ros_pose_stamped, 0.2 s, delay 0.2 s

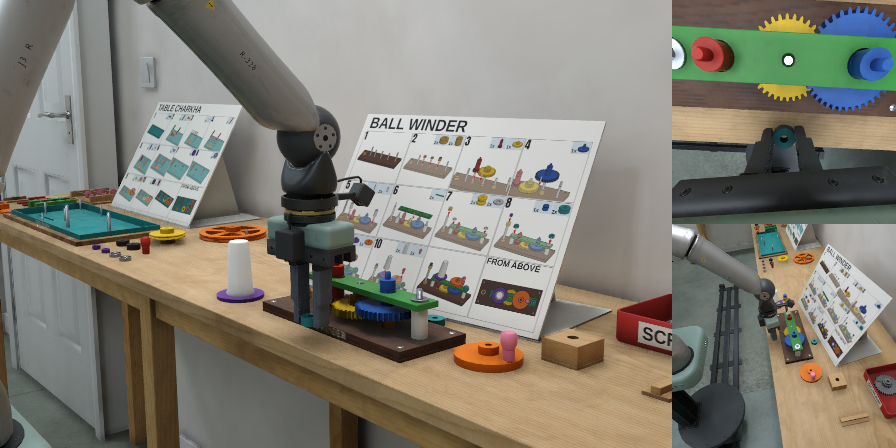R 481 -5 33, 0 1 -100, 16 -99 -1, 24. Base. Camera -97 -842 328, 59 79 -17, 80 -60 -1
pose: {position: {x: 0.4815, y: -0.0050, z: 0.0332}, orientation: {x: -0.997, y: -0.080, z: -0.001, w: 0.003}}
gripper: {position: 0.0241}
base: {forward: 0.0000, left: 0.0000, turn_left: 0.000}

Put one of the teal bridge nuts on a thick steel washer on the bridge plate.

pose: {position: {x: 0.4995, y: 0.0135, z: 0.0942}, orientation: {x: -0.948, y: -0.319, z: -0.001, w: 0.003}}
gripper: {position: 0.0001}
